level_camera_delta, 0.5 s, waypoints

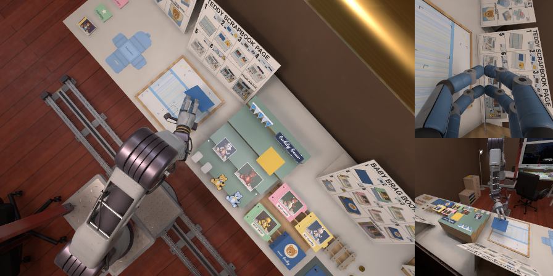R -86 1023 230, 15 47 87, 43 -82 37, 0, tips 18 -6 146, 18 7 146, -18 7 146, -18 -7 146. Base. Camera 1192, -1 100 6, 100 1 0

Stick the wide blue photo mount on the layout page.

R407545564498501503500t500502499i500496498m500495498r500503499 B500500500
